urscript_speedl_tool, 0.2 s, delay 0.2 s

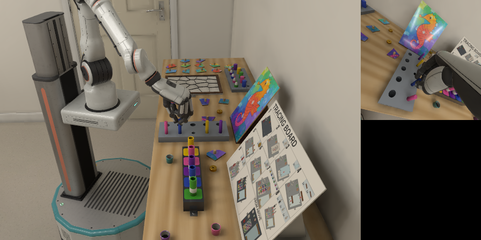R -20 671 1118, 5 100 0, 99 -5 -13, 1, tips 22 55 176, 34 79 178, 8 75 177, -14 57 88, -30 57 80. Base. Camera 766, -1 52 86, 100 2 0

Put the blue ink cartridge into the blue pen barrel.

speedl(in_tool([-0.071, 0.027, -0.198, 0.00, 0.00, 0.00]), a=5)
rq_move(255)
set_thumb([-0.004, 0.011, -0.006])
set_index([0.000, 0.000, 0.000])
set_middle([0.000, 0.000, 0.000])
set_ring([0.001, 0.001, -0.013])
set_little([0.001, 0.001, -0.007])
set_base([0.000, 0.000, 0.00])
